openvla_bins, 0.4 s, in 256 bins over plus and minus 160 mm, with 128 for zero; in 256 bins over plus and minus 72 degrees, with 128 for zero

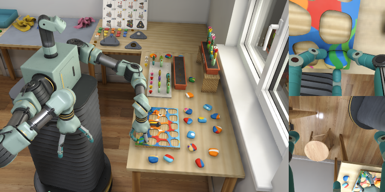R -312 196 1207, -2 78 63, 40 -57 72, 142, tips 0 -82 147, 71 41 147, -71 41 147. L -18 237 1529, -2 78 63, 49 56 -67, 43, tips 0 30 146, 26 -15 146, -26 -15 146. Base. Camera 1181, 2 -78 -63

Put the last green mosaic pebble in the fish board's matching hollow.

128 128 128 128 128 128 255 128 128 128 128 128 128 128 128 128 129 100 105 128 128 128 82 128 129 128 129 127 128 127 127 128 128 128 128
